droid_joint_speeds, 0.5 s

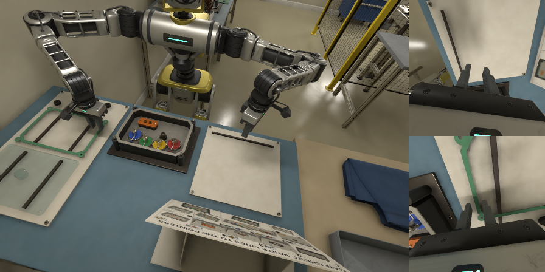R joints 95 59 -107 113 -92 77 -125, 402 -256 39, 0 0 -100, -4 -100 0, 24. L joints 94 74 -83 116 96 -100 -72, 373 323 155, 0 0 -100, 90 -43 0, 28. Torso joints 407. Base. Camera 873 196 692, -63 -3 -77, -17 98 11

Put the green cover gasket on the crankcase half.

[-0.06, -0.02, -0.02, -0.02, -0.05, -0.05, 0.01, 0.78, 0.00, 0.00, 0.00, 0.00, 0.00, 0.00, 0.00, 0.74, 0.000, 0.000, 0.000, 0.000]
